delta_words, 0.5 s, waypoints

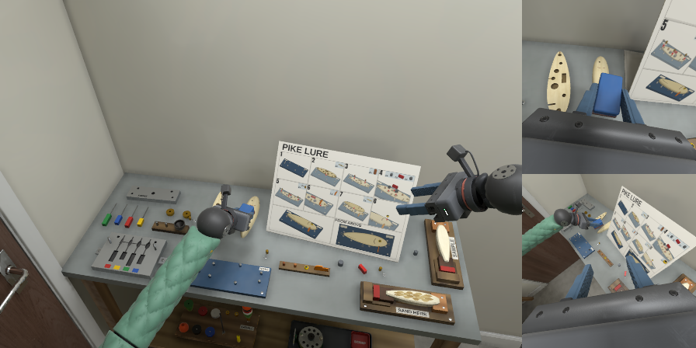R 306 635 598, -58 64 50, 66 0 75, 60. L -81 933 837, 32 62 72, 91 0 -41, 40. Base. Camera 1879, -2 68 74, 100 3 0

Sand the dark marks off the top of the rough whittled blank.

R right 0 L right 111 down 1 near 69 cw 17 close 10 B500500500
